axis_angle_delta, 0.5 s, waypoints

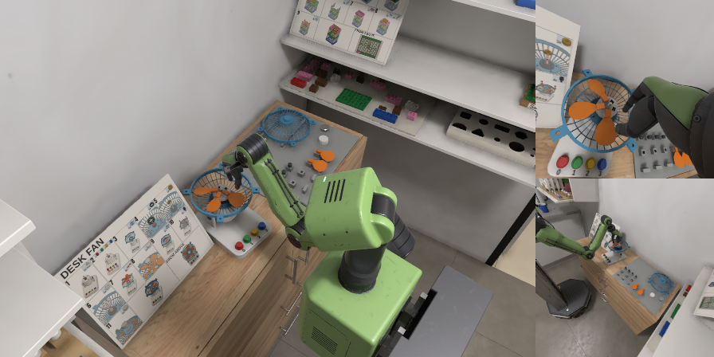R 575 -221 1021, -7 5 -100, 95 -31 -8, 15, tips 15 26 124, 15 68 125, 6 44 74, -10 40 66. Base. Camera -74 415 2041, 42 -52 -74, -77 -64 1

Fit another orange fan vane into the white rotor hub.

position: -0.1 -15.2 -5.8; rotation: 0.02 0.09 -1.00 34.7; gripper: 1.5; thumb: 0.0 0.0 0.0; index: 0.0 0.0 0.0; middle: 0.0 0.0 0.0; ring: 0.0 0.0 0.0
